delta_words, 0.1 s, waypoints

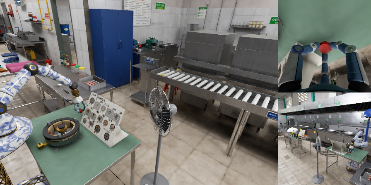R -524 811 1255, 11 99 0, 43 -4 90, 29, tips 0 -22 146, 21 13 145, -19 11 146. Base. Camera 880, 1 44 90, 100 -3 0

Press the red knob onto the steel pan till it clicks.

R left 50 up 13 near 28 cw 5 tipleft 1 close 15t500529483i465479474m534479473 B500500500
